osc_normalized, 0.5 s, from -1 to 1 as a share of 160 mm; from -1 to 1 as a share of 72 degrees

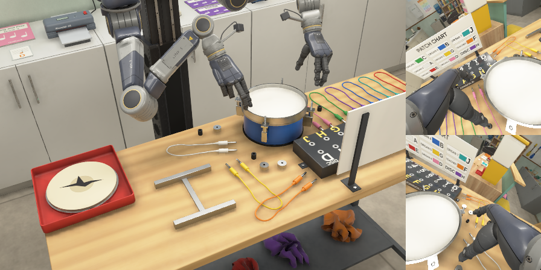R 431 4 172, 3 20 -98, 99 -10 1, 96, tips 16 -12 123, 24 104 125, 7 106 125, -10 40 66, -22 39 60. L 454 266 173, -2 -21 -98, -100 9 0, 96, tips 15 12 123, 24 -106 124, 7 -106 125, -10 -40 66, -21 -39 59. Base. Camera 1361 -614 866, -71 37 -60, 50 86 -6

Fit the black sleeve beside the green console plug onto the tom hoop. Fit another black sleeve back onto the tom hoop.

[-0.272, -0.265, -0.349, -0.075, -0.005, 0.282, -0.40, -0.003, 0.120, 0.006, -0.002, -0.115, 0.005, 0.003, -0.124, 0.004, 0.000, 0.000, 0.000, 0.000, 0.000, 0.000, -0.016, 0.199, -0.350, 0.072, -0.007, -0.026, -0.23, 0.000, -0.156, 0.006, -0.004, 0.152, 0.008, -0.001, 0.127, 0.001, 0.000, 0.000, 0.000, 0.000, 0.000, 0.000, 0.000, 0.000, 0.000]
